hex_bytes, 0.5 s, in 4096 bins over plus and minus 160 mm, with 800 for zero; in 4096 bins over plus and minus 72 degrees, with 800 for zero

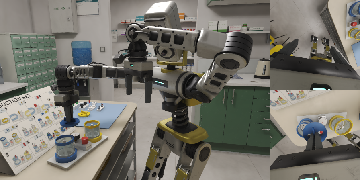R -300 339 813, 1 100 1, 32 -1 95, 5. L 8 188 651, 0 100 0, -53 0 84, 110. Base. Camera 520, 0 25 97, 100 1 0

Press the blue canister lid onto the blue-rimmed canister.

7C75DA9B68067F78CAFEF800800800800800800000800800800
